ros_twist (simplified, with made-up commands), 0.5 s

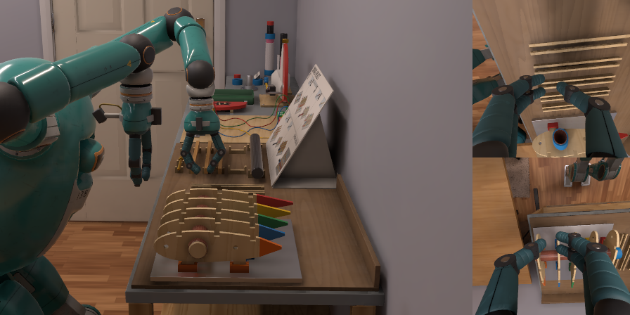R 315 -307 201, 0 0 -100, 0 100 0, 15, tips 0 -17 146, 12 15 147, -12 15 146. L 421 99 87, 4 -10 -99, 99 -14 5, 17, tips 0 17 144, 12 -18 146, -12 -16 145. Base. Camera 504 -1585 628, 0 96 -29, 100 0 1

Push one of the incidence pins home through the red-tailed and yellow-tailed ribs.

right_twist: {linear: {x: 0.000, y: 0.000, z: 0.000}, angular: {x: 0.00, y: 0.00, z: 0.00}}
right_gripper: {position: 0.015}
right_thumb: {thumb_x: 0.000, thumb_y: 0.000, thumb_z: 0.000}
right_index: {index_x: 0.000, index_y: 0.000, index_z: 0.000}
right_middle: {middle_x: 0.000, middle_y: 0.000, middle_z: 0.000}
left_twist: {linear: {x: -0.079, y: 0.220, z: 0.002}, angular: {x: -0.01, y: -0.08, z: -0.27}}
left_gripper: {position: 0.020}
left_thumb: {thumb_x: 0.000, thumb_y: 0.019, thumb_z: 0.007}
left_index: {index_x: 0.000, index_y: -0.010, index_z: 0.004}
left_middle: {middle_x: 0.000, middle_y: -0.015, middle_z: 0.004}
cmd_vel: {linear: {x: 0.000, y: 0.000}, angular: {z: 0.000}}
